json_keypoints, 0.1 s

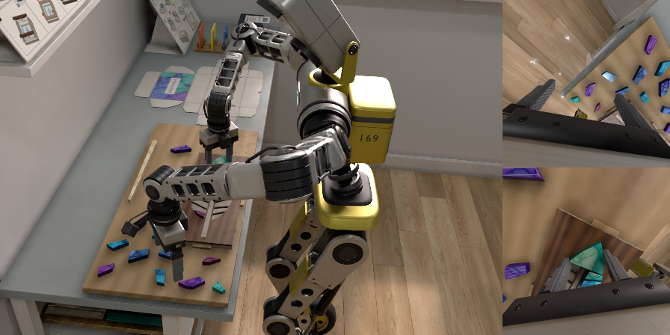R 329 -156 51, 0 0 -100, -81 -59 1, 60. L 386 379 172, 0 1 -100, 50 -87 -1, 110. Base. Camera 180 1257 1097, 3 -80 -60, -100 -6 3
{"right": {"points": [329.1, -155.3, 170.7, 360.9, -132.4, 50.5, 296.4, -179.2, 50.9]}, "left": {"points": [386.5, 378.0, 291.7, 418.8, 322.5, 171.3, 353.7, 435.0, 172.2]}, "base": [0.0, 0.0, 0.000]}

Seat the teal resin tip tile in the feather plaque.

{"right": {"points": [329.1, -155.3, 170.0, 362.6, -131.2, 49.8, 294.8, -180.4, 50.2]}, "base": [-0.1, 0.0, 0.000]}
